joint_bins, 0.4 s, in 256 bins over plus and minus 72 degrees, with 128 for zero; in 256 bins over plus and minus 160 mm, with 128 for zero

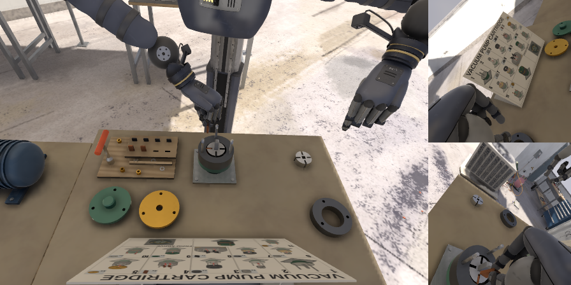R joints 102 21 -128 117 53 -16 30, 389 45 1025, 11 8 -99, 1 100 8, 0, tips 15 36 124, 17 52 126, 6 44 67, -10 42 59, -22 41 54. L joints 119 98 -116 125 86 -58 3, 420 370 1150, 1 0 -100, -91 42 0, 5, tips 15 -32 125, 15 -61 126, 7 -44 74, -10 -40 66, -21 -39 59. Torso joints 838. Base. Camera 864 145 1490, -65 -11 -75, -23 97 6

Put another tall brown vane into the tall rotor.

140 104 106 115 134 161 128 0 128 128 128 128 128 128 128 128 128 128 128 128 128 128 128 128 127 128 129 127 128 130 14 128 128 128 128 128 128 128 128 128 128 128 128 128 128 128 128 128 128 128
